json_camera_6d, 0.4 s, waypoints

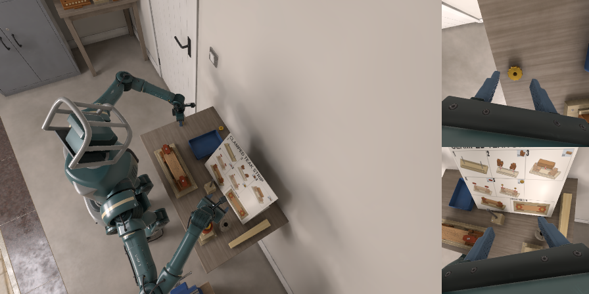R -12 252 1100, 29 -6 95, 79 58 -20, 82. L -259 -172 1575, -9 45 89, 12 89 -44, 58. Base. Camera 2189, 10 -46 -88
{"right": {"position": [-0.012, 0.252, 1.100], "rotation": [0.543, -0.811, -0.217, 0.788, 0.582, -0.202], "gripper": 0.082}, "left": {"position": [-0.259, -0.172, 1.575], "rotation": [0.988, -0.069, 0.135, 0.121, 0.892, -0.435], "gripper": 0.058}, "base": [0.000, 0.000, 0.000]}

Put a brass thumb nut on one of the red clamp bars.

{"right": {"position": [-0.012, 0.252, 1.100], "rotation": [0.543, -0.811, -0.217, 0.788, 0.582, -0.202], "gripper": 0.082}, "left": {"position": [-0.261, -0.159, 1.604], "rotation": [0.984, -0.086, 0.156, 0.146, 0.894, -0.424], "gripper": 0.058}, "base": [0.000, 0.000, 0.000]}
